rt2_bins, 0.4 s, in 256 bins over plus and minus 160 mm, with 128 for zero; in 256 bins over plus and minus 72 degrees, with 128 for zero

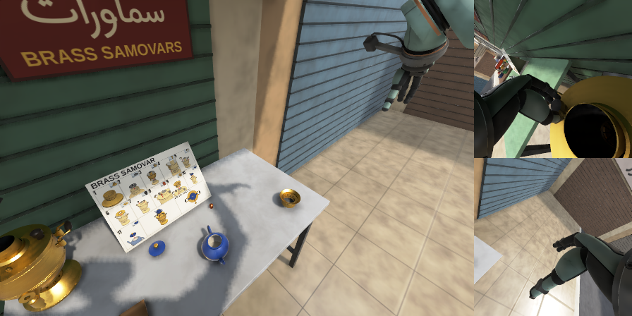R 521 -439 577, 0 0 -100, 50 -87 0, 81, tips 13 -10 103, 18 89 104, 3 90 105. L 402 634 243, 0 0 -100, 23 -97 0, 22, tips 13 -20 105, 20 -53 106, 5 -56 105. Base. Camera 112 -8 743, 80 -9 -60, -10 -99 1

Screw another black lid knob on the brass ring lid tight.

0 127 128 128 128 128 128 0 128 128 128 128 128 128 128 128 128 127 128 128 128 128 45 245 129 114 124 127 132 126 128 135 125 128 128 128
